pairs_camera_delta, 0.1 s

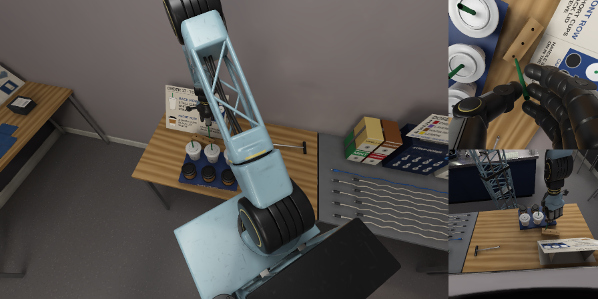R -94 -167 1183, -2 40 92, -16 -90 39, 4, tips 0 -12 177, 30 10 178, 0 15 179, -30 10 178. Base. Camera 1176, 0 -54 -84

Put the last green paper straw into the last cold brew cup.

position x=+12 y=-10 z=-38 rotation rx=-0.1 ry=+0.1 rz=+0.0 grip=-4 thumb thumb_x=+0 thumb_y=+3 thumb_z=-1 index index_x=+0 index_y=+0 index_z=+0 middle middle_x=+0 middle_y=-3 middle_z=-1 ring ring_x=+0 ring_y=+0 ring_z=+0 | base forward=+0 left=+0 turn_left=+0.0
